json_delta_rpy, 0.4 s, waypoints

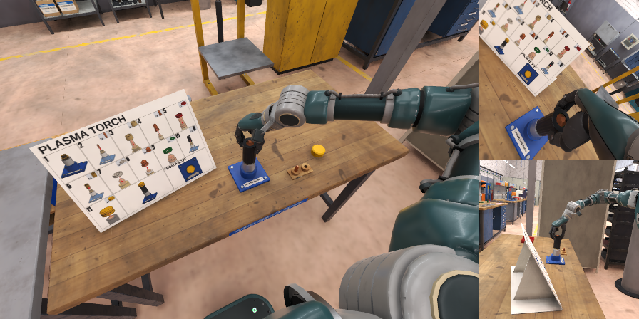R 505 -236 162, -1 -1 -100, 90 43 -1, 37, tips 15 20 124, 24 71 125, 6 71 125, -10 42 56, -22 41 51. Base. Head -24 53. Camera 122 -35 660, 55 -24 -80, -40 -92 0

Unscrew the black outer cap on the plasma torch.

{"arm": {"position": {"x": -0.5, "y": -1.3, "z": -0.6}, "rotation": {"roll": 0.5, "pitch": 0.4, "yaw": 30.8}, "grip": 0.23, "thumb": {"thumb_x": 0.4, "thumb_y": 21.9, "thumb_z": -5.0}, "index": {"index_x": -1.6, "index_y": -12.6, "index_z": -2.8}, "middle": {"middle_x": -0.1, "middle_y": -11.3, "middle_z": -3.7}, "ring": {"ring_x": -0.1, "ring_y": 1.1, "ring_z": -0.5}, "little": {"little_x": 0.7, "little_y": -0.8, "little_z": 0.3}}}
